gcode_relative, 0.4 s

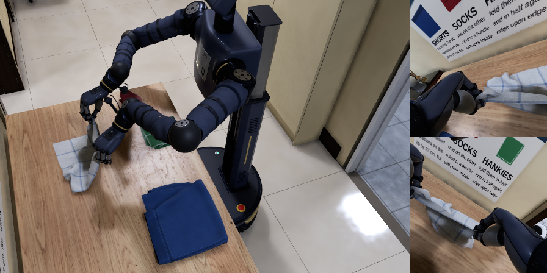R 570 12 912, 22 19 -96, 95 17 26, 0, tips 14 43 125, 23 51 126, 7 51 126, -13 47 121, -28 49 109. L 557 212 912, 19 0 -98, -83 -54 -16, 0, tips 15 -35 125, 22 -49 125, 2 -47 126, -12 -46 122, -28 -48 109. Base. Camera 552 1165 2046, -25 -62 -74, -95 31 6

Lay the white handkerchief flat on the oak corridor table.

T1 G91 G1 X-40.8 Y-2.8 Z-37.3 A-1.8 B-2.9 C0.4 S0.5
T2 G91 G1 X-40.0 Y-4.0 Z-37.6 A1.4 B-0.7 C0.3 S0.0
